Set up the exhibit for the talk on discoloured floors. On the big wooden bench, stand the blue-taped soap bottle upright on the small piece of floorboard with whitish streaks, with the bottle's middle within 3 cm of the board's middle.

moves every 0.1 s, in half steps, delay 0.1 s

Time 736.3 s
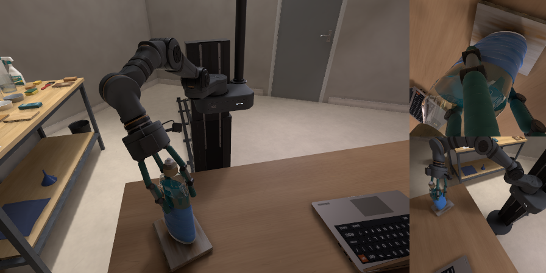C531 R480603348541587471410543503070e466528425

R499506502
R499494502
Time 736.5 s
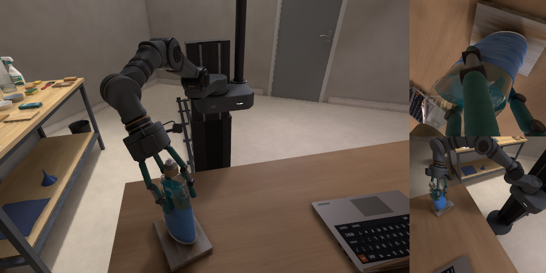C531 R480603349540587471410543503070e467528425

hold
hold
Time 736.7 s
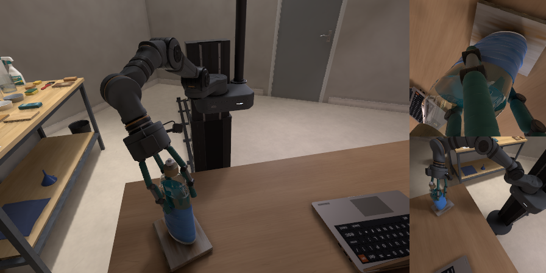C531 R480603349541587471410543503070e467528425

hold
hold
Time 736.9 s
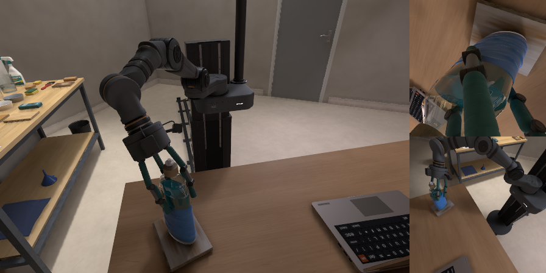C531 R480603349541587471410543503070e466528425

hold
R500498500500500500540
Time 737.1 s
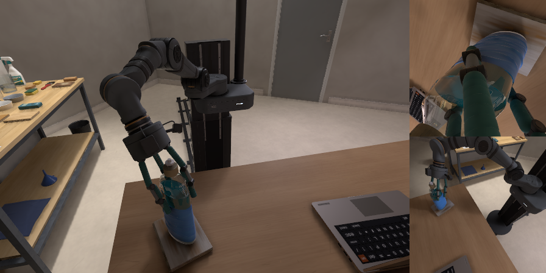C531 R480603349541587471410543503070e467528425

R500498500498500499540
R499498502498500499540
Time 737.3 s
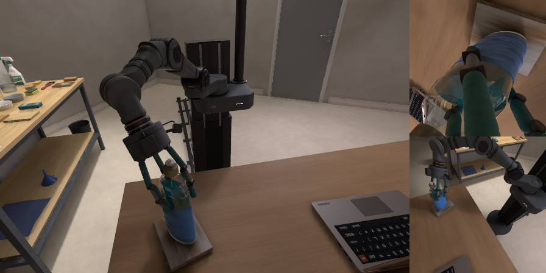C531 R480603348541587471410543503073e467528425

R497502501500500500540
hold
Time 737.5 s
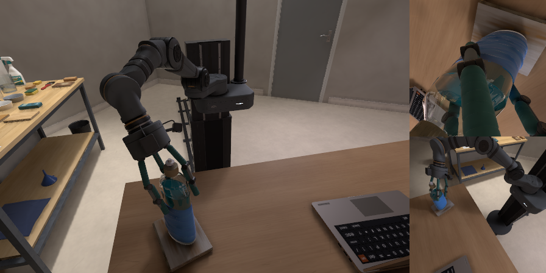C531 R480603349541587471410543503087e466528425

hold
hold
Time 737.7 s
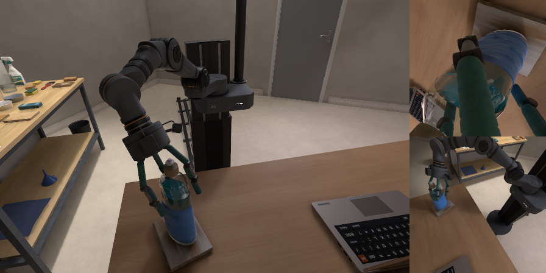C531 R480603348541587471410543503104e466528425

hold
hold
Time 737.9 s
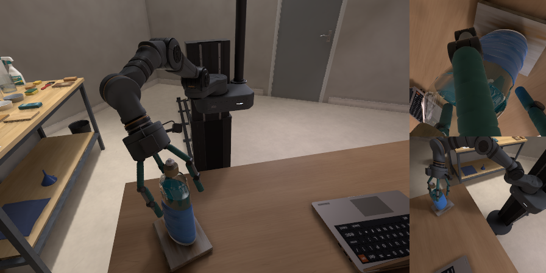C531 R480603349541587471410543503116e466528425

hold
R497492503
R487472510
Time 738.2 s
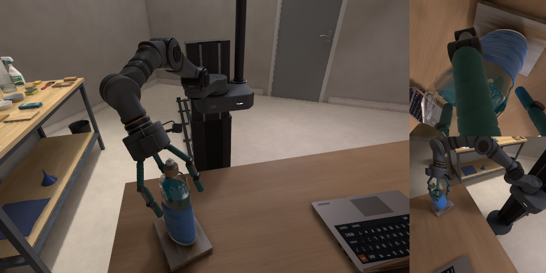C531 R480602349541587471410543503116e466528425

R475450517
R464428526
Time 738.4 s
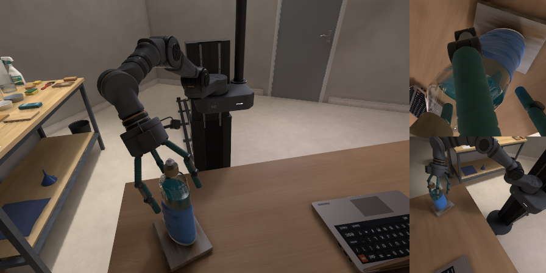C531 R478599350541587471410543503116e466527426

R460414530
R458410531
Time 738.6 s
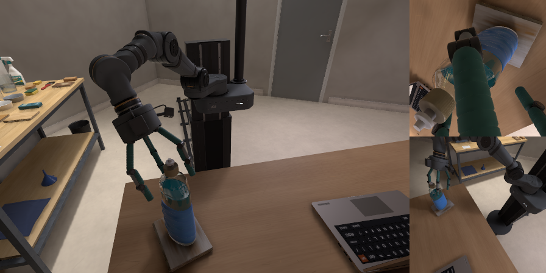C531 R473588354541587471410543503116e463523431

R461416529
R465430524
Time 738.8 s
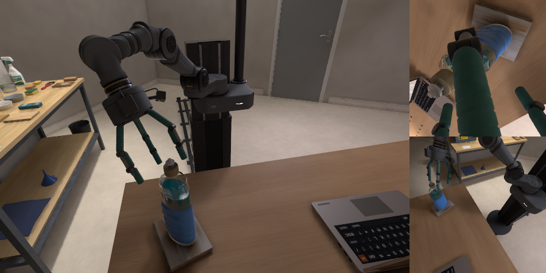C531 R469580356540587470410543503116e462522432

R477450516
R490476509
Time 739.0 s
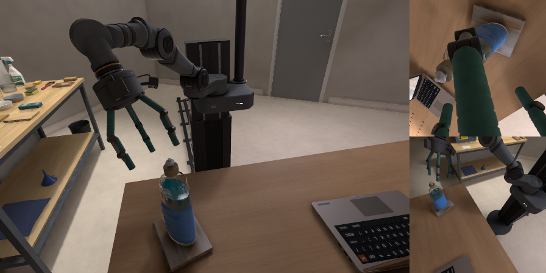C531 R465573359540587470410543503116e460522433

hold
hold
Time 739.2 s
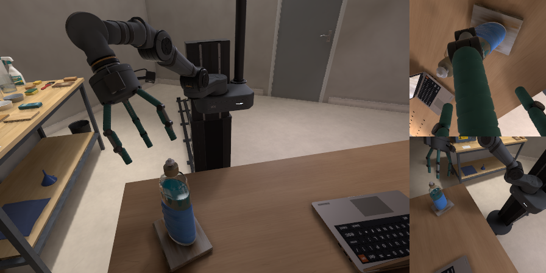C531 R465571359541587471410543503116e459523432

hold
hold
hold
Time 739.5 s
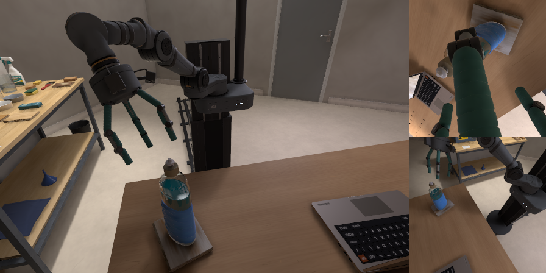C531 R465572359541587471410543503116e459524432

R501502498
hold
hold
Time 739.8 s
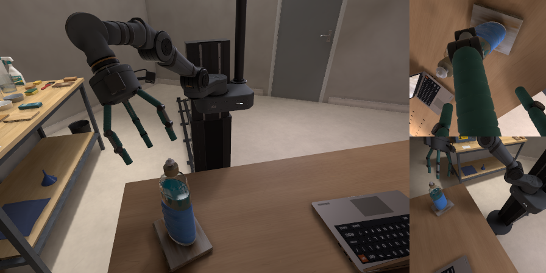C531 R465572359541587471410543502116e459524432

hold
hold
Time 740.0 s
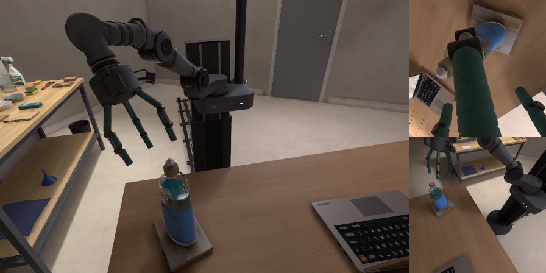C531 R465572359541587471410543502116e459524432

hold
hold
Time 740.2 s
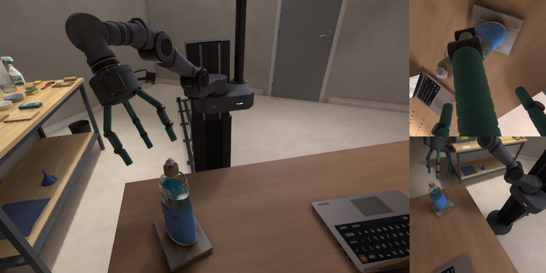C531 R465572359541587471410543502116e459524432

hold
hold
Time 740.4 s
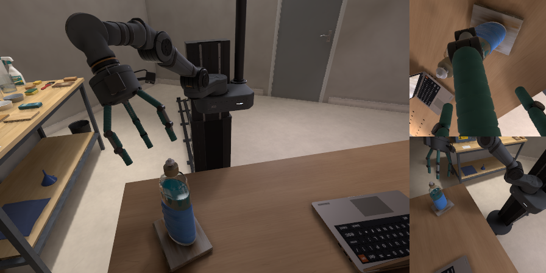C531 R465572359541587471410543502116e459524432

hold
hold
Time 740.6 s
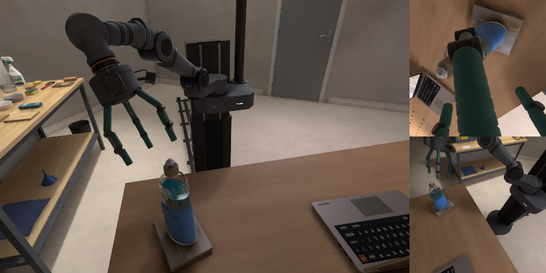C531 R465572359541587471410543502116e459524432

done
